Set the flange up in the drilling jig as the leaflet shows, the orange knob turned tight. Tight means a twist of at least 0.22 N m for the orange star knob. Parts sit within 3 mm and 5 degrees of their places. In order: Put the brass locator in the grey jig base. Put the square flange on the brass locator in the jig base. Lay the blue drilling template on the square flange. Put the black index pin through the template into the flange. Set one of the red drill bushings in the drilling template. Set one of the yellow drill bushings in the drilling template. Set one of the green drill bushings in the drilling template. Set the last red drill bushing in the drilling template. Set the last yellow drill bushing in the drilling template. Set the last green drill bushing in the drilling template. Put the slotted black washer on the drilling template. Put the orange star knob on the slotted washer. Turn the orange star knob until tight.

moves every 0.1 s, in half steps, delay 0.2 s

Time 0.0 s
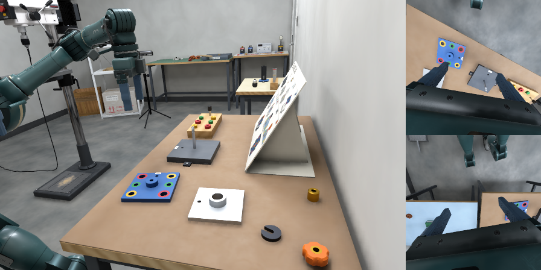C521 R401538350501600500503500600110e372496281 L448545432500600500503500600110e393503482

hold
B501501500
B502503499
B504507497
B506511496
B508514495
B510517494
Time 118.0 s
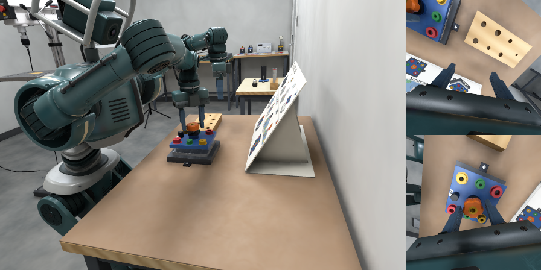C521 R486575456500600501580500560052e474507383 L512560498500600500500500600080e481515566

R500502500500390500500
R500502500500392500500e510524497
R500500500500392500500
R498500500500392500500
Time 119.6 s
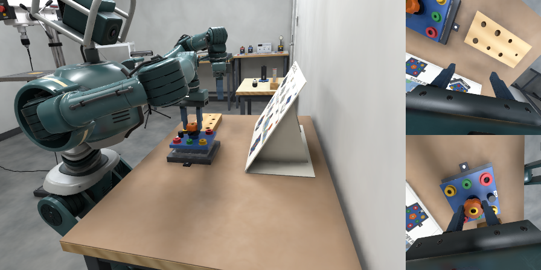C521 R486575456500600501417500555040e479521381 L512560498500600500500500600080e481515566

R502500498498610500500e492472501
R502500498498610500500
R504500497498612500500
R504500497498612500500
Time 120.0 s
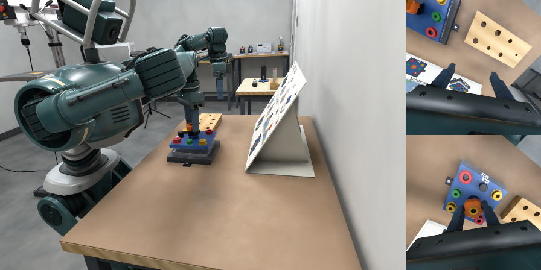C521 R486575456500600501484499599040e477516381 L512560498500600500500500600080e481515566

R504500497498610500500e489468506
R504500497498612500500
R504500497498612502500
R504500497498612502500e487468508
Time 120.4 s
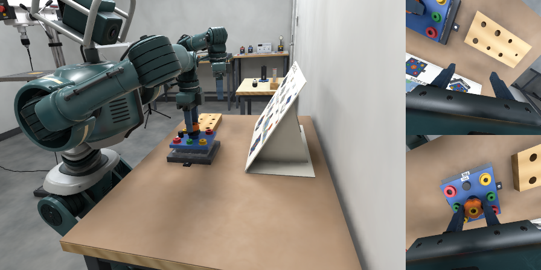C521 R486575456501600501553499585040e475510382 L512560498500600500500500600080e481515566

R502500498498610500500
R502500498498610500500
R502500498498612502500
R502500498498610502500e482464513
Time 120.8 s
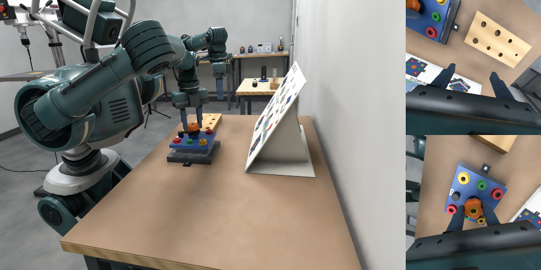C521 R486575456501600501598499517040e472504384 L512560498500600500500500600080e481515566

R502500498498612502500
R502500498500612502500
R502500498500614502500
R500500498500612502500e475462522
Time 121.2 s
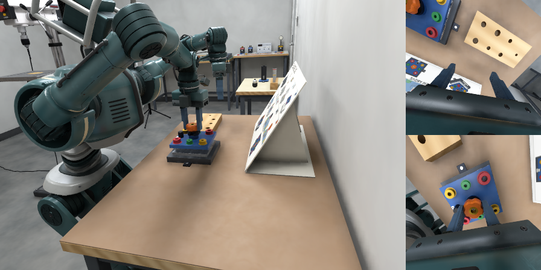C521 R486575456501600501573500431040e468496387 L512560498500600500500500600080e481515566

R500500498500610502500
R500500500500612502500
R500500500500612502500
R500500500500608502500
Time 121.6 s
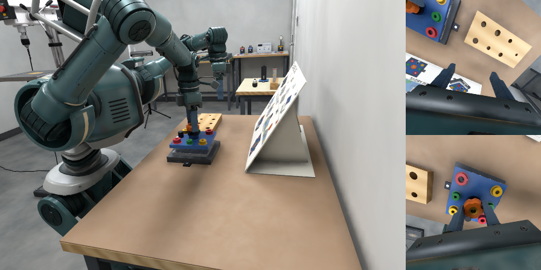C521 R486576456500600500496500400040e463488392 L512560498500600500500500600080e481515566

R500498500500606502500e467466535
R500498500500608502500
R500498500500600500512
R500498502500564500500
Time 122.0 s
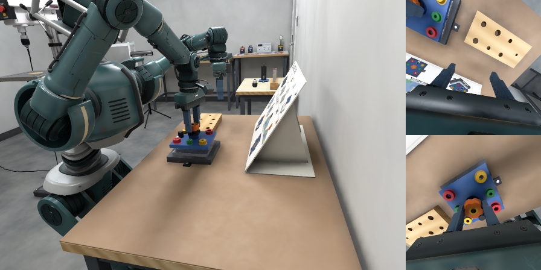C521 R486576456500600500425500434040e455481400 L512560498500600500500500600080e481515566

R500500500500520502500
hold
R500500500500492500500
R498500500500454500500
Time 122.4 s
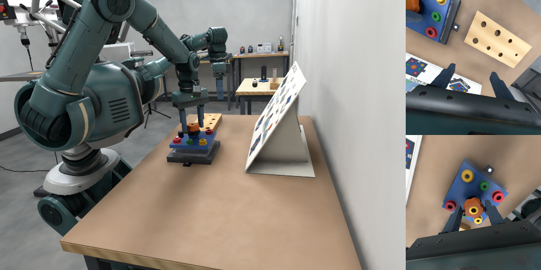C521 R486576456500600501414500449052e453479403 L512560498500600500500500600080e481515566

R500500500500412500500
R502500498500394500500
R500500498500394500500
R500500500502394500500
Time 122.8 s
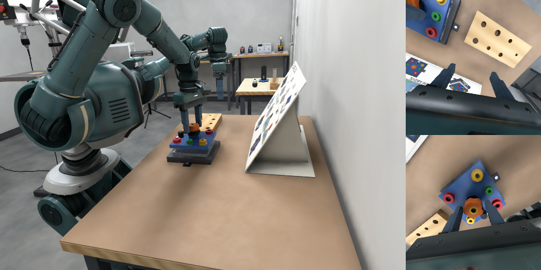C521 R486576456500600500463500407052e458483397 L512560498500600500500500600080e481515566

R500500500502392500500
R500500500500392500500
R500502500500392498500e523532479
R502502500500392500500
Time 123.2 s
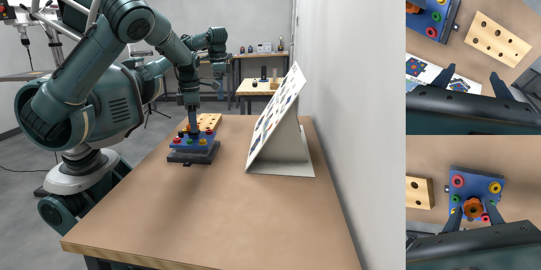C521 R486575456500600500534501406052e465491390 L512560498500600500500500600080e481515566

R500500498500392500500
R500500500502394500500
R500500500500394500500e516530486
R500502500500392500500
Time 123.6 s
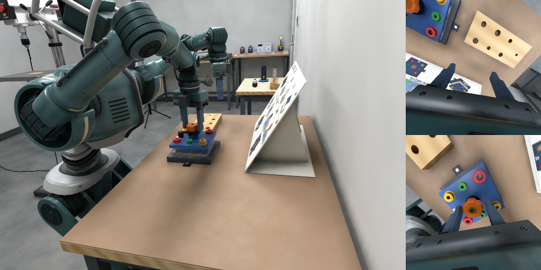C521 R486575456500600501592500462052e470499385 L512560498500600500500500600080e481515566

R500500500500392500500
R500500500500392500500
R500500500500392500500e513528492
R500500500500394500500
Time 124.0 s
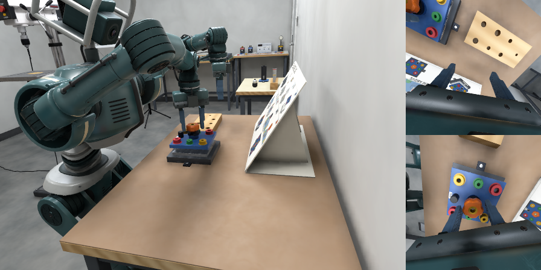C521 R486575456500600500586500552052e474507383 L512560498500600500500500600080e481515566

R500500500500392500500
R500502500500392500500e509526495
R500502500500392500500
R500500500500392500500
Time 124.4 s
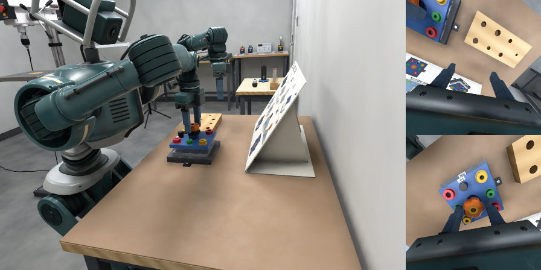C521 R486576456500600500520500598052e476513382 L512560498500600500500500600080e481515566

R500500500500392502500
R500500500500392502500e506520497
R500500500500392500500
R500500500500394500500
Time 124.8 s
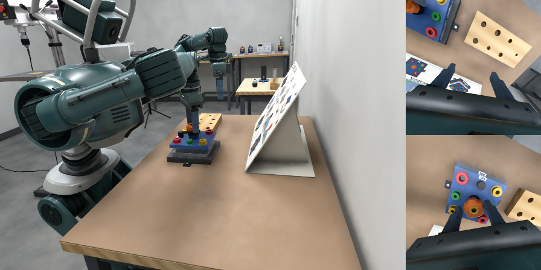C521 R486576456500600500450499586052e478519381 L512560498500600500500500600080e481515566

R500502500500400500460
R500500500502438500460
R498500500500480500460
R500500500500496500460
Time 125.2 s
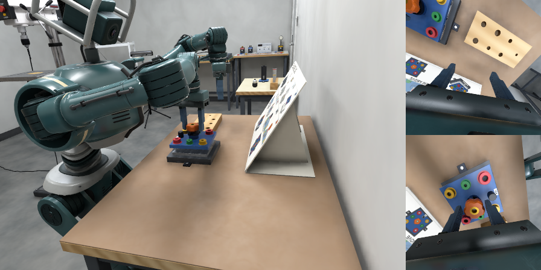C521 R486575456500600501406499535041e479523381 L512560498500600500500500600080e481515566

R502500500500500500490
R502500500500502498490
R502500500500502500490
R502500500500500500500
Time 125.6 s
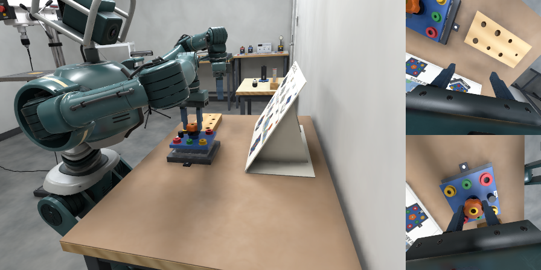C521 R486575456500600501406500535040e479523381 L512560498500600500500500600080e481515566

hold
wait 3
R502500500500546500500
R502500500498592500500e494476501
R502500500498608500500
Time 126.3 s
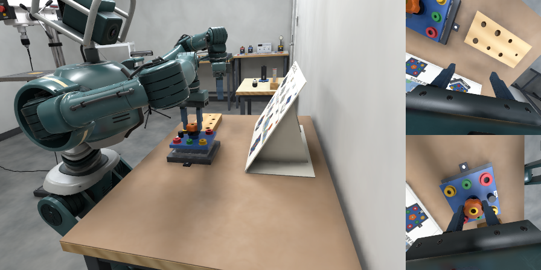C521 R486575456500600501408499539040e479522381 L512560498500600500500500600080e481515566

R502500498498610500500
R504500497498612500500
R504500497498610500500e490468503
R504500497498612500500
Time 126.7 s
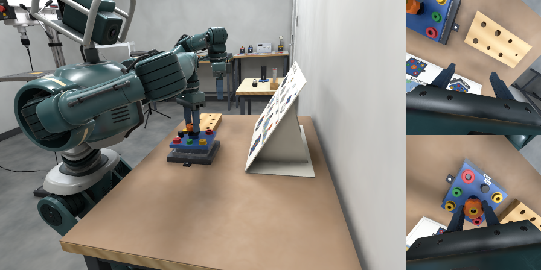C521 R486576456500600501474499596040e478517381 L512560498500600500500500600080e481515566

R504500497498610500500
R504500497498610500500
R504500497498610502500
R504500497498612502500e487468510
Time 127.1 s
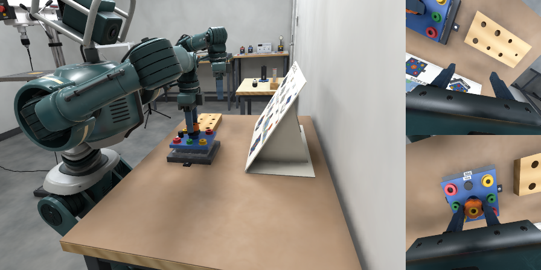C521 R486576456501600501554499584040e475511382 L512560498500600500500500600080e481515566

R504500497498610502500
R502500498498612502500
R502500498498610502500
R502500498498610502500e484464514
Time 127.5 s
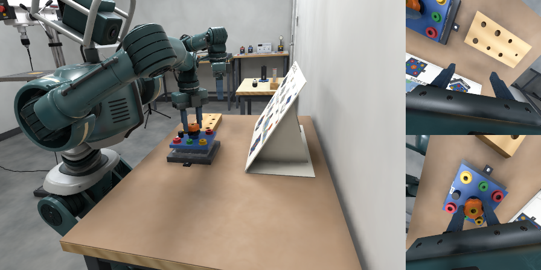C521 R486576456501600501598499517040e473505383 L512560498500600500500500600080e481515566

R502500498498610502500
R502500498500612502500
R502498498500612502500
R500498498500612502500e475464520
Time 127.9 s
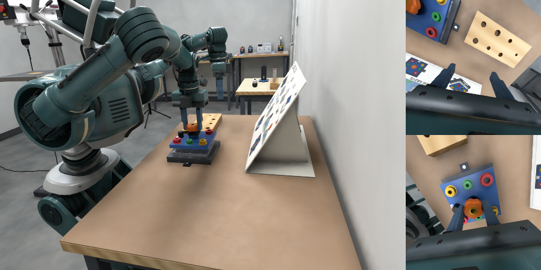C521 R486576456501600501579499439040e469497387 L512560498500600500500500600080e481514566

R500498498500610502500
R500498498500610502500
R500498500502610502500e471464526
R500498500502612502500
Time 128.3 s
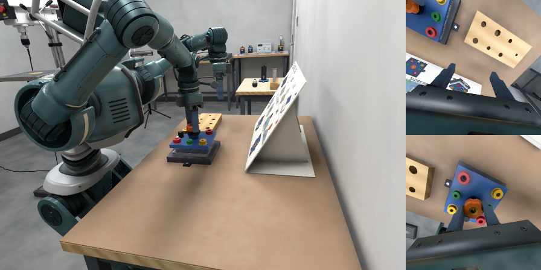C521 R486576456501600500509500400040e464489392 L512560498500600500500500600080e481515566

R500498500502610502500
R500498500502608502500
R500498500502602500512
R500498502500562500500
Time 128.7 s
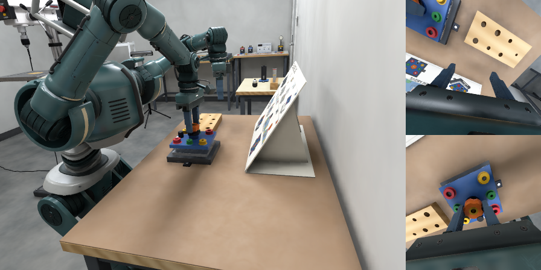C521 R486576456500600500440500420040e457482399 L512560498500600500500500600080e481515566

R500498502500520500500
hold
R500500498502492500500
R500500498502452500500
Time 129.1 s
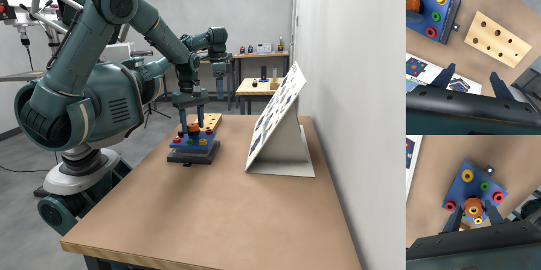C521 R486576456500600500414500449052e454480402 L512560498500600500500500600080e481515566

R500500500500412500500
R500502500500394500500
R500502500500394500500
R500500500500392500500e528530472
